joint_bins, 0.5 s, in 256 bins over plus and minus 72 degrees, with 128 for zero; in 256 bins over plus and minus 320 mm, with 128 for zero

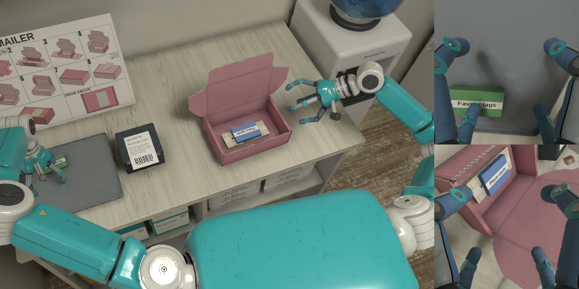R joints 47 61 -24 109 105 -66 16, 473 -179 1015, 19 78 -59, 79 24 56, 92, tips 0 -53 123, 53 0 123, 0 53 123, -53 0 123. L joints 101 84 -122 76 116 -73 -23, 446 576 903, -11 5 -99, -91 39 12, 98, tips 0 56 123, 56 0 123, 0 -55 124, -56 0 124. Torso joints 391. Base. Camera -142 220 1901, 51 -13 -85, -22 -98 2

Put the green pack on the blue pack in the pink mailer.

128 128 128 128 128 128 128 186 128 128 128 128 128 128 128 128 128 128 128 128 127 125 135 122 131 130 118 198 128 128 128 128 128 128 128 127 127 128 128 128 128 128 128 128
